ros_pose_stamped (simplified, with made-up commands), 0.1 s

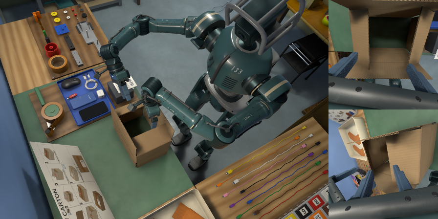R 522 -151 315, 3 69 -72, -3 -72 -69, 44. L 482 -24 316, -1 0 -100, -26 -97 0, 110. Base. Camera 794 374 1268, -35 -35 -87, -82 56 11
right_pose: {position: {x: 0.5222, y: -0.1510, z: 0.3146}, orientation: {x: -0.927, y: 0.018, z: -0.009, w: 0.374}}
right_gripper: {position: 0.0440}
left_pose: {position: {x: 0.4822, y: -0.0241, z: 0.3158}, orientation: {x: 0.991, y: -0.130, z: -0.003, w: 0.001}}
left_gripper: {position: 0.1100}
base: {forward: 0.0000, left: 0.0000, turn_left: 0.000}

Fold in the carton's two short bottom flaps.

right_pose: {position: {x: 0.5222, y: -0.1509, z: 0.3147}, orientation: {x: -0.927, y: 0.018, z: -0.009, w: 0.374}}
left_pose: {position: {x: 0.4916, y: -0.0216, z: 0.3159}, orientation: {x: 0.999, y: -0.034, z: -0.003, w: 0.001}}
base: {forward: -0.0001, left: 0.0000, turn_left: 0.000}
